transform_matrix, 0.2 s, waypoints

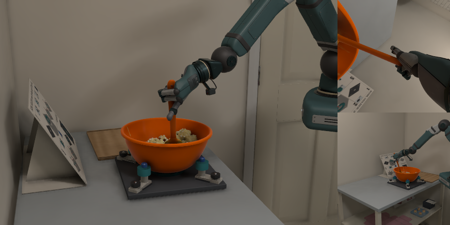R 522 518 297, 94 20 -28, -26 95 -17, 0, tips 65 96 79, 22 45 56, 5 45 54. Base. Camera 29 1611 606, 36 -89 -28, -93 -38 0
matrix: -0.233 -0.255 0.938 0.522 -0.229 0.952 0.202 0.518 -0.945 -0.168 -0.280 0.297; gripper: 0.000; thumb: 0.065 0.096 0.079; index: 0.022 0.045 0.056; middle: 0.005 0.045 0.054
base: 0.000 0.000 0.000

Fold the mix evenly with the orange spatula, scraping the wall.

matrix: -0.266 -0.173 0.948 0.544 -0.154 0.979 0.136 0.471 -0.952 -0.110 -0.287 0.283; thumb: 0.064 0.096 0.079; index: 0.023 0.048 0.055; middle: 0.005 0.048 0.052
